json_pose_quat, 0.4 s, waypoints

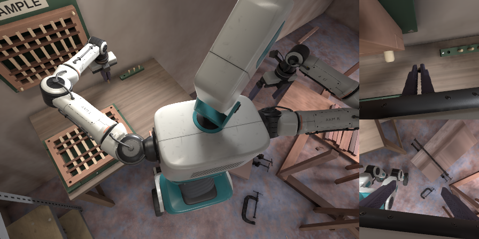R 225 -370 1039, 0 0 -100, 0 -100 0, 128. L 594 346 897, 17 8 -98, 41 -91 0, 9. Base. Camera -162 194 1729, 45 -19 -87, -24 -97 9
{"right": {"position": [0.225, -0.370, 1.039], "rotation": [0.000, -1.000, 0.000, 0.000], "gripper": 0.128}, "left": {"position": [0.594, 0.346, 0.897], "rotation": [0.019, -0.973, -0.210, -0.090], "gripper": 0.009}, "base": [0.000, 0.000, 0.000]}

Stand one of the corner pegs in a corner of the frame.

{"right": {"rotation": [0.000, -1.000, 0.000, -0.001]}, "left": {"position": [0.490, 0.456, 0.896], "rotation": [0.021, -0.974, -0.210, -0.086], "gripper": 0.000}}
